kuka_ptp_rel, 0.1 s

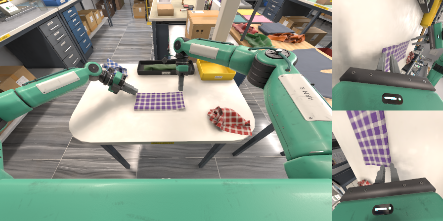R joints 91 13 -101 59 117 -102 -48, 641 -80 31, -49 0 -87, 87 5 -49, 16. L joints 73 53 -81 94 125 -55 23, 615 170 29, 1 -79 -61, -1 -61 79, 14. Torso joints 525. Base. Head 0 52. Camera 131 1 489, 61 0 -79, 0 -100 0

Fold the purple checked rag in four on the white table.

R: PTP_REL {A1 0.54, A2 -0.17, A3 -0.25, A4 -0.25, A5 0.09, A6 -0.05, A7 0.24}
R: GRIP(18.8)
L: PTP_REL {A1 0.75, A2 0.52, A3 -0.57, A4 -0.03, A5 0.77, A6 -0.28, A7 -0.46}
